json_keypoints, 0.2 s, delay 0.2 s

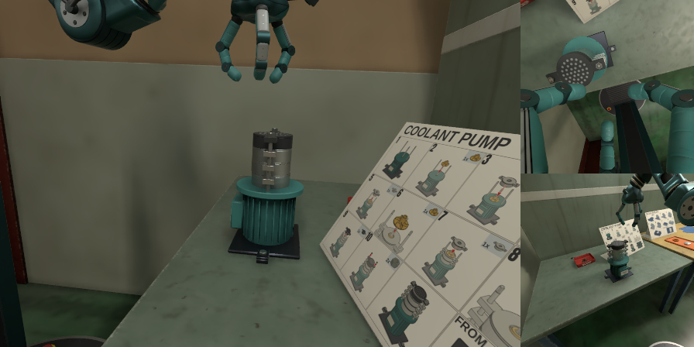R 562 -49 331, 1 1 -100, -78 -62 -1, 60, tips 0 -39 145, 33 19 145, -33 19 145. Base. Camera 580 -582 287, -1 97 -23, 100 2 5
{"arm": {"points": [560.8, -50.0, 450.9, 593.2, -24.2, 331.4, 530.4, -73.8, 330.5], "thumb": [0.0, -38.9, 145.1], "index": [32.9, 19.0, 144.5], "middle": [-32.9, 19.0, 144.8]}, "base": [0.0, 0.0, 0.000]}

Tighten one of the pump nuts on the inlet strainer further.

{"arm": {"points": [544.9, -99.4, 483.2, 582.0, -83.2, 363.4, 508.6, -115.0, 363.1], "thumb": [0.0, -38.6, 144.2], "index": [32.4, 18.9, 143.8], "middle": [-32.7, 18.4, 144.2]}}
